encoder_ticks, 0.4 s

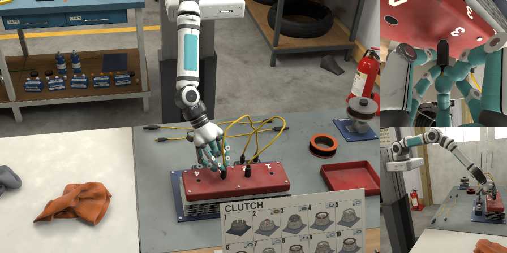R joints 9 73 64 68 31 -140, 834 -5 174, 51 40 -76, 12 84 52, 24, tips 0 -31 147, 26 -8 108, 4 8 147, 12 -17 93, -12 -3 149. Torso joints 924. Base. Camera 1893 -261 1164, -79 11 -61, 14 99 0
2154,2882,2774,2821,2400,453,24,0,-31,147,26,-8,108,4,8,147,12,-17,93,-12,-3,149,924,0,0,2048

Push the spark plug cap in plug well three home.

2157,2936,2747,2849,2393,414,15,0,-32,147,26,-8,108,1,-9,135,12,-17,93,3,2,140,923,0,0,2048
